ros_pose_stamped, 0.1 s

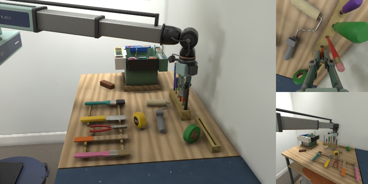R 930 -288 101, -1 1 -100, 86 50 0, 10. Base. Camera 644 -1293 560, 8 91 -41, 100 -9 0
pose: {position: {x: 0.9303, y: -0.2881, z: 0.1013}, orientation: {x: -0.499, y: -0.867, z: -0.004, w: 0.007}}
gripper: {position: 0.0102}
base: {forward: 0.0000, left: 0.0000, turn_left: 0.000}

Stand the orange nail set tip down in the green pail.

pose: {position: {x: 0.9303, y: -0.2881, z: 0.1283}, orientation: {x: -0.499, y: -0.867, z: -0.004, w: 0.007}}
gripper: {position: 0.0000}
